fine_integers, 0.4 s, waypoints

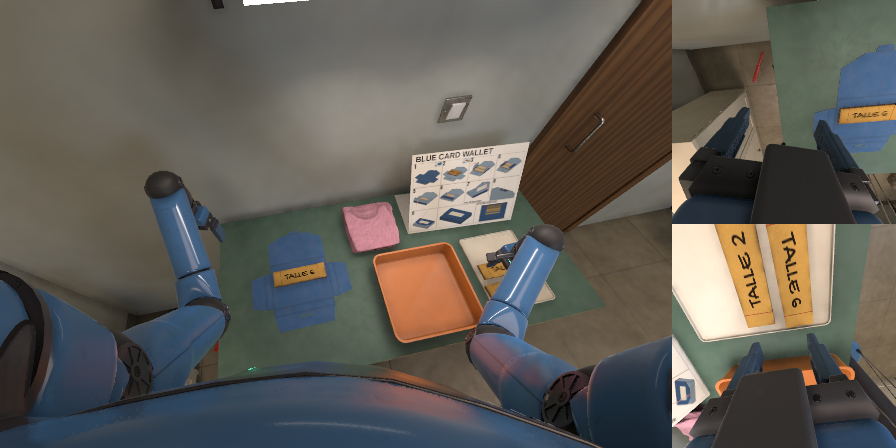R 458 -482 98, 0 0 -100, -95 -31 0, 63. L 482 428 193, 0 0 -100, 0 -100 0, 94. Base. Camera 100 5 897, 54 4 -84, 7 -100 0
45840,-48203,9792,25421,-18424,-39,6334,48157,42833,19296,31410,1,-2,9400,0,0,0

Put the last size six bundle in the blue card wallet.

46013,-57691,6942,25375,-18408,16,6334,48160,42842,19291,31417,1,-4,9400,0,4,2
